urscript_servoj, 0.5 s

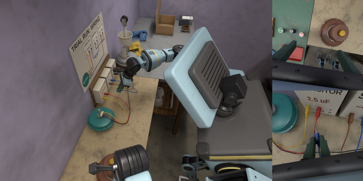R joints 119 53 -88 93 82 -65 16, 636 -288 114, 42 19 -88, 43 -90 1, 13. L joints 149 60 -87 115 104 -102 55, 453 295 298, 25 0 -97, -1 -100 -1, 110. Torso joints 377. Base. Camera 346 452 922, 16 -67 -72, -98 -22 -2
servoj([2.0813, 0.9309, -1.5441, 1.6219, 1.4381, -1.1315, 0.2784]) # right
rq_move(225) # right
servoj([2.6022, 1.0553, -1.5158, 2.0036, 1.8154, -1.7770, 0.9646]) # left
rq_move(0) # left
set_torso([0.377])
set_base([0.000, 0.000, 0.0000])

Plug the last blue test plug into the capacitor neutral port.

servoj([2.0769, 0.8135, -1.6070, 1.4738, 1.2764, -1.1183, 0.6386]) # right
rq_move(255) # right
set_base([0.000, 0.000, 0.0005])
